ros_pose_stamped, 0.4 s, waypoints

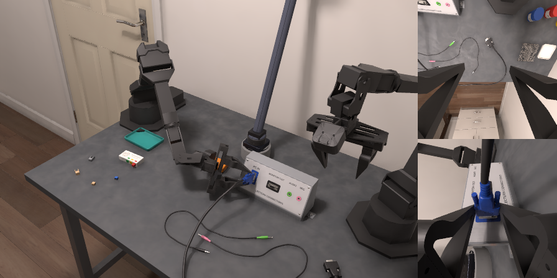R 190 85 72, -48 84 -24, 44 0 -90, 33. L 293 372 314, 1 9 -100, -1 100 8, 66. Camera 977 556 844, -65 -50 -57, -61 79 0
right_pose: {position: {x: 0.1897, y: 0.0851, z: 0.0716}, orientation: {x: -0.706, y: -0.346, z: 0.041, w: 0.617}}
right_gripper: {position: 0.0328}
left_pose: {position: {x: 0.2932, y: 0.3725, z: 0.3140}, orientation: {x: -0.003, y: 0.999, z: 0.043, w: 0.006}}
left_gripper: {position: 0.0660}

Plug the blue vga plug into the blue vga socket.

right_pose: {position: {x: 0.1883, y: 0.0851, z: 0.0709}, orientation: {x: -0.707, y: -0.341, z: 0.043, w: 0.618}}
right_gripper: {position: 0.0228}
left_pose: {position: {x: 0.2932, y: 0.3724, z: 0.3142}, orientation: {x: -0.003, y: 0.999, z: 0.043, w: 0.006}}
